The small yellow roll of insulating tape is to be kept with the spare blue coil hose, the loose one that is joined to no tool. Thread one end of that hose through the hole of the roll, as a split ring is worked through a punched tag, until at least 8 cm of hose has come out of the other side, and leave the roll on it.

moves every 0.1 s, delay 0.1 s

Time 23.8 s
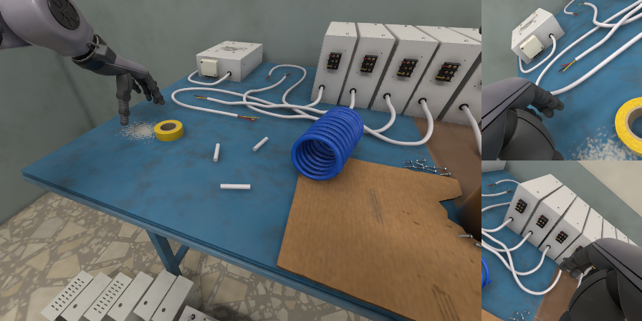C540 R577509322500600500536500593096t515488623i526605624m505606625r484606622l460602603e552525256 L439557373500600500464500407096t515512623i526395624m505394625r484394622l460398603e403512275 E521540

hold
R500499500 L500499500
R500497500e500497500 L500497500e500497500
R500493500e500494501 L500493500e500493500
R500489500e500490501 L500489500e500489500
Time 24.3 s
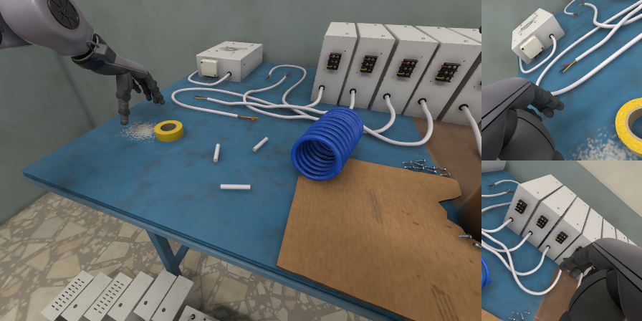C540 R577508322500600500536500593096t515488623i526605624m505606625r484606622l460602603e552525256 L439556373500600500464500407096t515512623i526395624m505394625r484394622l460398603e403512275 E521540

R500486500e500487500 L500486500e500486500
R500484500e500484501 L500484500e500483500
R500480500e500480500 L500480500e500480500
R500477500e500476498 L500478500e500478500
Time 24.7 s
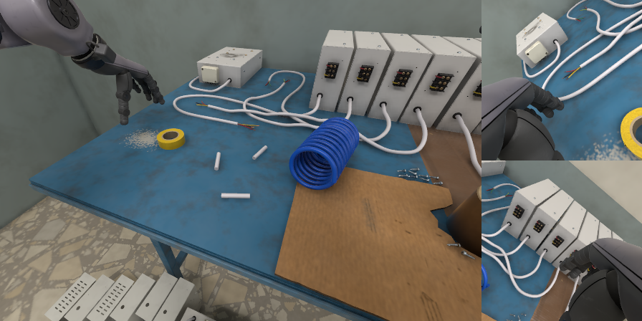C540 R577508322500600500536500593096t515488623i526605624m505606625r484606622l460602603e552525256 L439556373500600500464500407096t515512623i526395624m505394625r484394622l460398603e403512275 E521540

R500474500e499470495 L500474500e501477500
R501473500e498467492 L500473500e502477500
R501476500e499472496 L500475500e501478500
R500479500e500480500 L500480500e500479500
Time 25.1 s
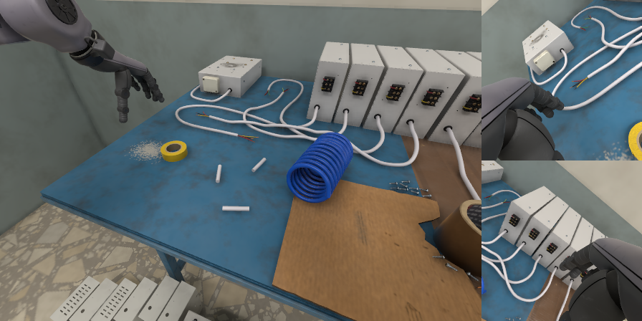C540 R577507322500600500536500593096t515488623i526605624m505606625r484606622l460602603e551523253 L439555373500600500464500407096t515512623i526395624m505394625r484394622l460398603e403512275 E521540

R500480501e500482502 L500480500e500479500
R500477501e499477499 L500478500e500478500
R500477500e500476499 L500477500e500478500
R500478500e500480501 L500479500e500478500
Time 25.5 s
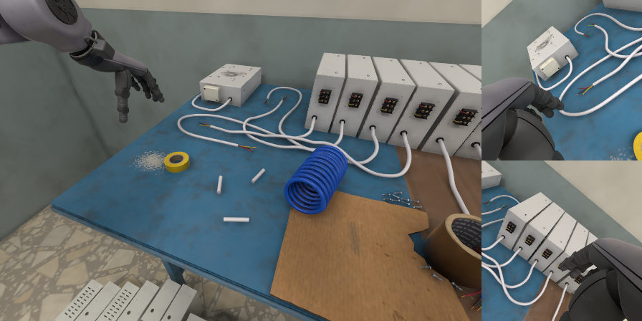C540 R577507322500600500536500593096t515488623i526605624m505606625r484606622l460602603e551521253 L439555373500600500464500407096t515512623i526395624m505394625r484394622l460398603e403511275 E521540

R500479500e500480502 L500479500e500478500
R500478500e500478499 L500478500e500478500
R500477500e500478500 L500477500e500478500
R500478500e500478500 L500478500e500478500
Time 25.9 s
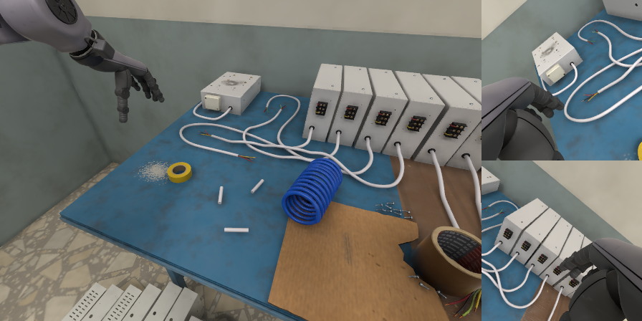C540 R577507322500600500536500593096t515488623i526605624m505606625r484606622l460602603e551523253 L439555373500600500464500407096t515512623i526395624m505394625r484394622l460398603e403512275 E521540

R500478500e500478500 L500478500e500478500
R500479500e500480501 L500479500e500479500
R500480500e500481502 L500479500e500478500
R500478500e499476499 L500478500e500478500
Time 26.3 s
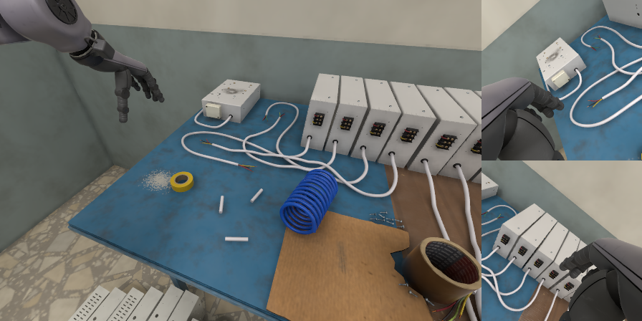C540 R577507322500600500536500593096t515488623i526605624m505606625r484606622l460602603e551523254 L439555373500600500464500407096t515512623i526395624m505394625r484394622l460398603e403512275 E521540

R500477500e499476498 L500477500e500478500
R500478500e500478500 L500478500e500478500
R500480501e500481502 L500480500e500479500
R500480500e500481501 L500480500e500479500
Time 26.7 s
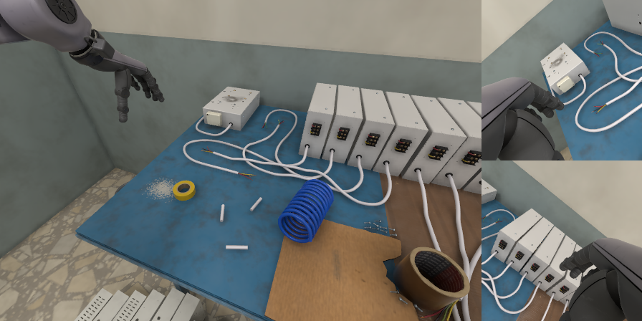C540 R577507322500600500536500593096t515488623i526605624m505606625r484606622l460602603e551522253 L439555373500600500464500407096t515512623i526395624m505394625r484394622l460398603e403511275 E521540

R500479500e500480501 L500479500e500479500
R500478500e500477499 L500478500e500479500
R500478500e500478500 L500478500e500478500
R500478500e500478499 L500478500e500479500
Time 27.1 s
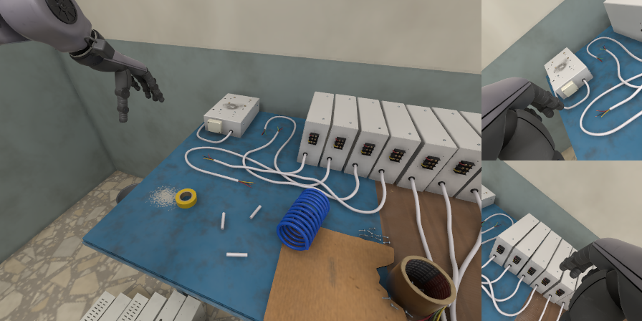C540 R577507322500600500536500593096t515488623i526605624m505606625r484606622l460602603e551523253 L439555373500600500464500407096t515512623i526395624m505394625r484394622l460398603e403512275 E521540

R500479500e500480501 L500480500e500479500
R500478500e500478500 L500478500e500478500
R500479500e500478500 L500479500e500479500
R500479500e500480501 L500479500e500479500
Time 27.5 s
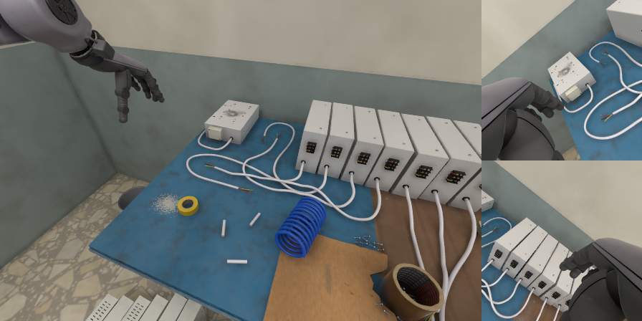C540 R577507322500600500536500593096t515488623i526605624m505606625r484606622l460602603e551523253 L439555373500600500464500407096t515512623i526395624m505394625r484394622l460398603e403512275 E521540

R500478500e500479500 L500479500e500479500
R500479500e500479501 L500479500e500479500
R500477500e500477499 L500477500e500478500
R500479501e500479501 L500478500e500478500
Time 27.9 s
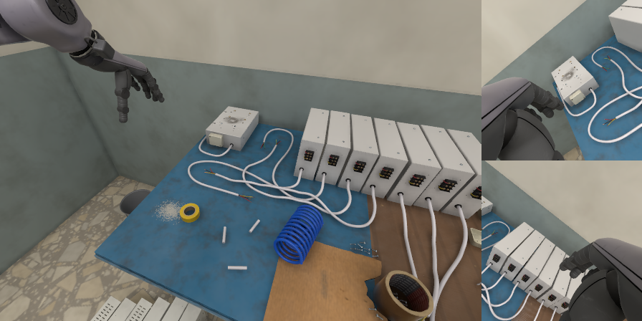C540 R577507322500600500536500593096t515488623i526605624m505606625r484606622l460602603e551522253 L439555373500600500464500407096t515512623i526395624m505394625r484394622l460398603e403511275 E521540

R500478500e500478500 L500478500e500478500
R500478500e500478500 L500478500e500478500
R500478500e500478500 L500478500e500479500
R500479500e500479501 L500479500e500479500
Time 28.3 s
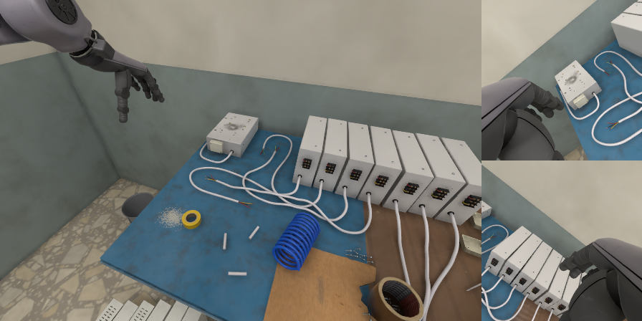C540 R577507322500600500536500593096t515488623i526605624m505606625r484606622l460602603e551522253 L439555373500600500464500407096t515512623i526395624m505394625r484394622l460398603e403511275 E521540

R500481500e501483503 L500481500e500479500
R500482500e502487506 L500483500e499479501
R500486500e502492508 L500486500e498481501
R500489500e501493505 L500489500e499487500
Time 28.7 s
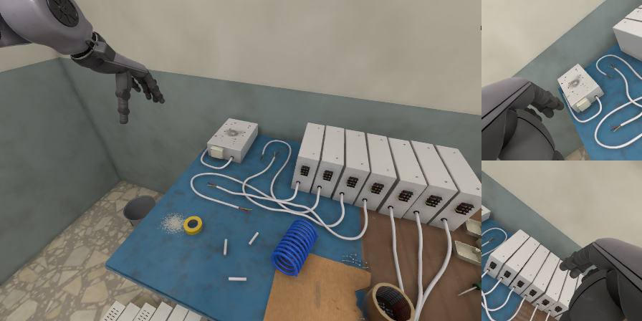C540 R577508322500600500536500593096t515488623i526605624m505606625r484606622l460602603e552525255 L439556373500600500464500407096t515512623i526395624m505394625r484394622l460398603e403512275 E521540

R500494500e500494501 L500493500e500493500
Re500496499
hold
hold
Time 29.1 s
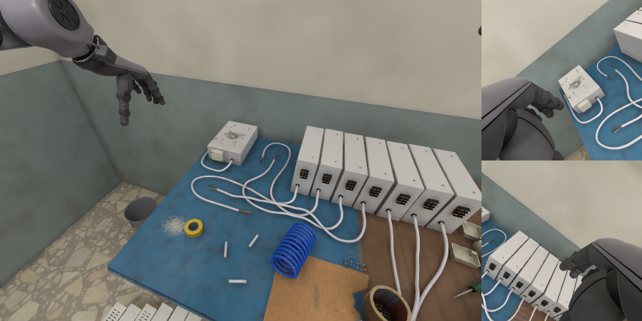C540 R577509322500600500536500593096t515488623i526605624m505606625r484606622l460602603e552526256 L439557373500600500464500407096t515512623i526395624m505394625r484394622l460398603e403512275 E521540

hold
Lr500505501
Lr502528499l503515506
Lr505559477l510546501
Lr504559452l513562477
Lr502534447l509546453
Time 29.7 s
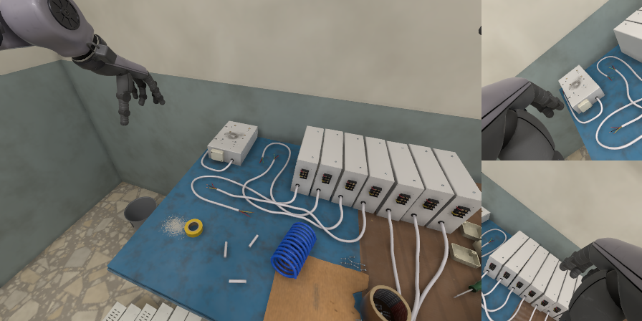C540 R577509322500600500536500593096t515488623i526605624m505606625r484606622l460602603e552525256 L439557373500600500464500407096t515512623i526395624m505394625r489458588l472455594e403512275 E521540

hold
Lr500501491
Lr500500497l500501495
L499499500l500500496
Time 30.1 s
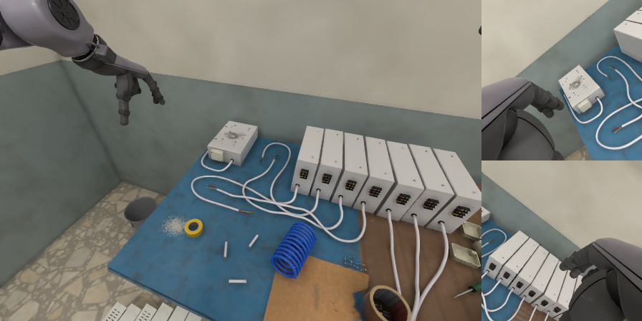C540 R577509322500600500536500593096t515488623i526605624m505606625r484606622l460602603e552525256 L439557373500600500464500407096t515512623i526395624m505394625r489461568l473463563e403512275 E521540

L495499500l500499497
L487498499
L477496497501499499500
L466495495
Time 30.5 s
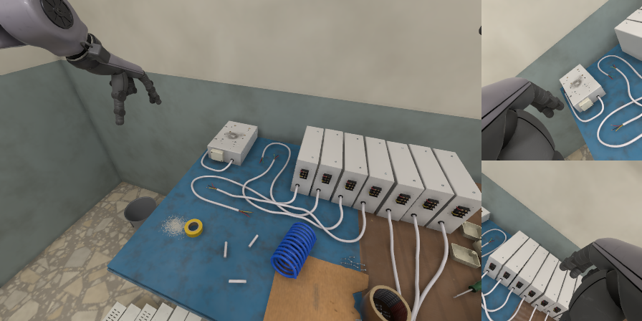C540 R577509322500600500536500593096t515488623i526605624m505606625r484606622l460602603e552525256 L433555372501600501465501406096t515512623i526395624m505394625r489460566l473462560e399513274 E521540

L456497492500498499500
L448500490500498498500
L443504488500499498500
L439510486500499498500
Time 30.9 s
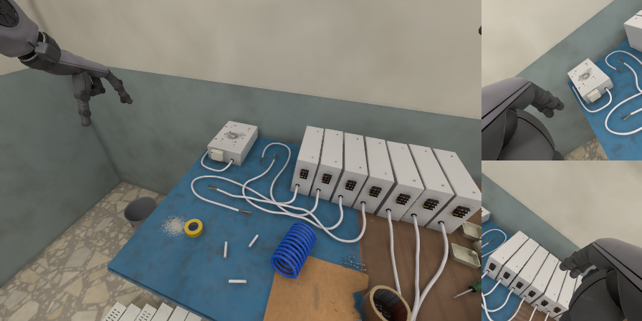C540 R577509322500600500536500593096t515488623i526605624m505606625r484606622l460602603e552525256 L414556368503600501466502406096t515512623i526395624m505394625r489460566l473462560e385520268 E521540

L437517485499499497500
L439526484498499496500
L444534484497500496500
L452542484497501496500
